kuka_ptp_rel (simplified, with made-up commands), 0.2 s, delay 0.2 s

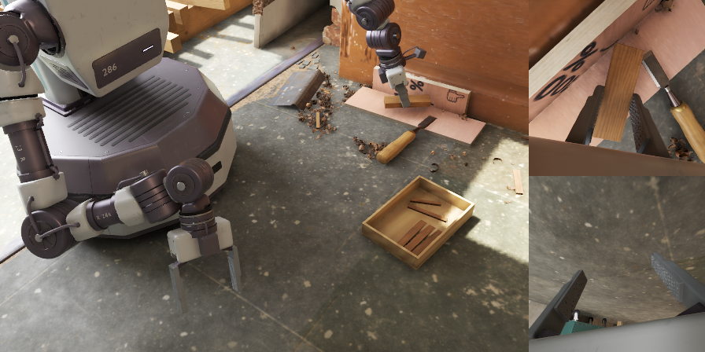R joints 20 22 -36 111 2 -110 46, 505 -215 103, 34 -34 -88, 31 92 -24, 104. L joints 79 68 -122 65 -33 0 -51, 480 638 47, 28 19 -94, 56 -83 0, 39. Torso joints 16. Camera 980 -510 862, -52 54 -66, 77 63 -10

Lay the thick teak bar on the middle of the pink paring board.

L: PTP_REL {A1 -2.88, A2 -1.69, A3 0.12, A4 -2.68, A5 2.29, A6 1.12, A7 0.54}
L: GRIP(29.7)
